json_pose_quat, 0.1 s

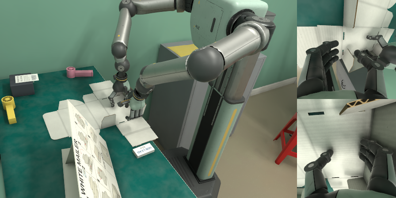R 462 -141 820, -1 0 -100, -98 -22 1, 70, tips 0 -45 145, 23 43 147, 0 43 147, -23 43 147. L 464 33 898, 9 -44 -89, 18 -88 45, 40, tips 0 30 145, 23 -28 146, 0 -28 146, -23 -28 147. Base. Camera 771 906 1622, -34 -75 -57, -93 34 12
{"right": {"position": [0.462, -0.141, 0.820], "rotation": [0.004, 0.780, -0.626, -0.002], "gripper": 0.070, "thumb": [0.000, -0.045, 0.145], "index": [0.023, 0.043, 0.147], "middle": [0.000, 0.043, 0.147], "ring": [-0.023, 0.043, 0.147]}, "left": {"position": [0.464, 0.033, 0.898], "rotation": [0.228, 0.968, 0.098, 0.026], "gripper": 0.040, "thumb": [0.000, 0.030, 0.145], "index": [0.023, -0.028, 0.146], "middle": [0.000, -0.028, 0.146], "ring": [-0.023, -0.028, 0.147]}, "base": [0.000, 0.000, 0.000]}

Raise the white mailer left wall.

{"right": {"position": [0.462, -0.141, 0.816], "rotation": [0.004, 0.779, -0.627, 0.001], "index": [0.023, 0.042, 0.147], "middle": [0.000, 0.042, 0.147]}, "left": {"position": [0.427, 0.068, 0.888], "rotation": [0.254, 0.962, 0.095, 0.024], "thumb": [0.000, 0.030, 0.144]}}
